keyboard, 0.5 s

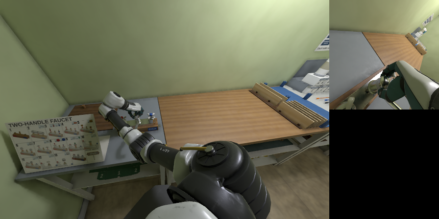R -196 546 541, 0 100 1, 81 0 58, 30, tips 12 23 125, 24 68 126, 6 68 125, -10 42 58, -22 41 53. Base. Head -48 42. Camera 689, 0 67 74, 100 0 0

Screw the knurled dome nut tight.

> f1 q23 z14 thumb 0 -9 0 index 0 9 0 middle 0 8 1 ring 0 -2 3 little 0 0 3
